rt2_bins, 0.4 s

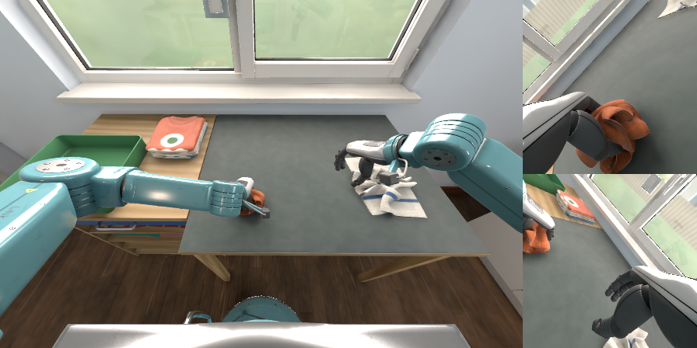R 470 -239 913, 0 0 -100, 93 38 0, 46, tips 15 16 125, 21 77 125, 4 78 125. L 460 47 777, 0 0 -100, -99 12 0, 18, tips 15 -26 124, 21 -59 125, 4 -60 125. Base. Head 0 52. Camera 169 0 1292, 62 0 -78, 0 -100 0

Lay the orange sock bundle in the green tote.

0 128 128 128 128 128 128 132 128 128 128 128 128 128 128 128 128 127 130 151 128 128 128 212 128 128 128 128 128 128 128 128 128 128 128 128 128 128
